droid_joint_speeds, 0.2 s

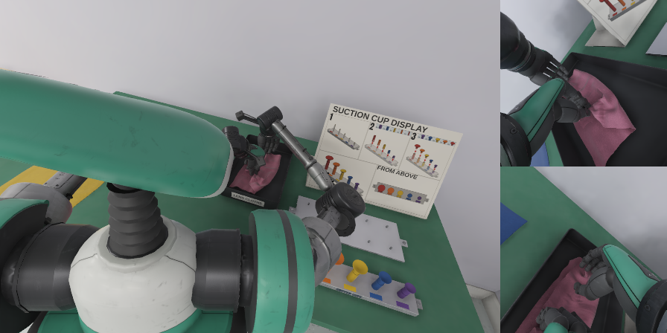R joints 78 46 -55 92 48 -88 53, 633 -253 32, -11 4 -99, 94 -32 -12, 33, tips 15 23 124, 21 71 125, 4 71 125, -12 72 121, -28 73 109. L joints 102 0 -92 80 61 -56 45, 529 -218 26, 6 -4 -100, -71 70 -7, 0, tips 13 -39 126, 21 -52 126, 4 -52 126, -13 -47 122, -28 -49 109. Torso joints 163. Base. Camera -104 -114 619, 74 -10 -67, -3 -99 11

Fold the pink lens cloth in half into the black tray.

[-0.01, -0.01, -0.01, -0.01, -0.01, 0.01, 0.00, 0.65, 0.000, 0.000, 0.000, 0.000, 0.000, 0.000, 0.000, 0.000, 0.000, 0.000, 0.000, 0.000, 0.000, 0.000, 0.000, 0.00, 0.00, 0.00, 0.00, 0.00, 0.00, 0.00, 1.00, 0.000, 0.000, 0.000, 0.000, 0.000, 0.000, 0.000, 0.000, 0.000, 0.000, 0.000, 0.000, 0.000, 0.000, 0.000, 0.000, 0.000, 0.000, 0.00]
